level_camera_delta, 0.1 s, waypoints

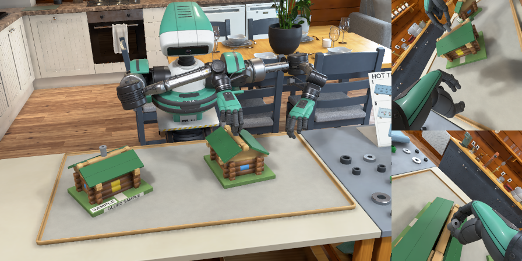R 112 636 1364, 2 100 -4, 29 -5 -95, 8, tips 15 35 124, 25 61 126, 6 55 124, -11 43 56, -22 42 51. L 358 718 1480, 1 100 -1, 69 0 72, 31, tips 15 -24 124, 23 -70 126, 7 -70 125, -10 -41 66, -21 -39 59. Base. Camera 1627, -2 42 91, 100 4 0

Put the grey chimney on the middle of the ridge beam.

R500501500500500502498t501499500i500500500m500499500r501499500l500500500 L500500500501500499501t500500500m500501499r500500500l500501499 B500500500
